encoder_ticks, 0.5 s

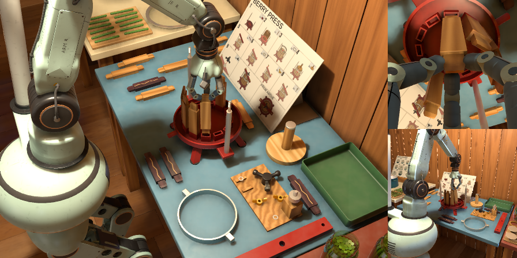R joints 6 7 117 1 47 -126, 386 -38 230, 0 0 -100, -49 87 0, 14, tips 0 -17 146, 19 11 147, -6 3 142. Torso joints 253. Base. Camera -53 -915 1136, 28 62 -73, 91 -42 -1
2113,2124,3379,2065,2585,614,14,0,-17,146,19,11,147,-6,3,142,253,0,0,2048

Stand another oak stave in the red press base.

2112,2130,3383,2065,2575,615,0,0,-10,143,10,1,142,-6,3,142,253,0,0,2048
